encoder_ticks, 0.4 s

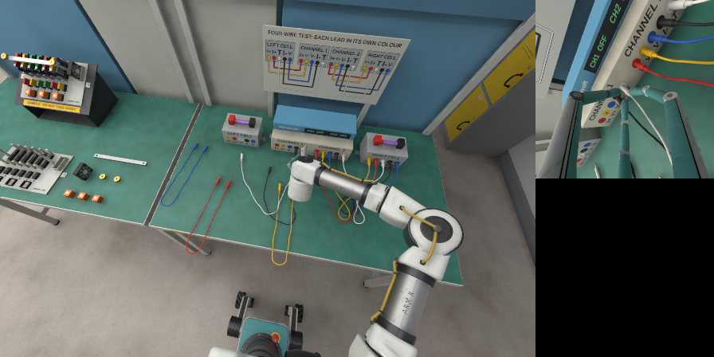R joints 120 24 -112 95 -135 61 90, 818 -27 68, 84 1 -55, -55 -1 -84, 18, tips 0 -15 200, 13 8 199, -13 8 200. Torso joints 190. Base. Camera 233 8 889, 47 10 -88, 20 -98 0
3412,2316,771,3123,506,2740,3077,18,0,-15,200,13,8,199,-13,8,200,190,0,0,2048

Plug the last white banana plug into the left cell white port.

3511,2461,754,3285,605,2621,2919,18,0,-15,200,13,7,199,-14,9,200,190,0,0,2048
